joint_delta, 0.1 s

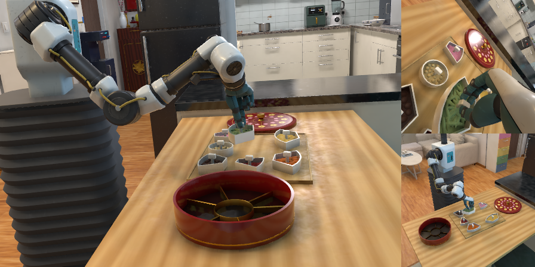R joints 38 16 87 50 -103 -68, 562 -238 901, 16 -3 -99, 22 98 0, 7, tips 15 35 124, 24 57 125, 6 58 125, -10 42 56, -22 42 51. Torso joints 339. Base. Camera 365 -1365 1215, 7 96 -28, 99 -9 -8

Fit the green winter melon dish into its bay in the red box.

R464603525612498487493t501513496i499493498m500495498r500500500l500500500 B500500500
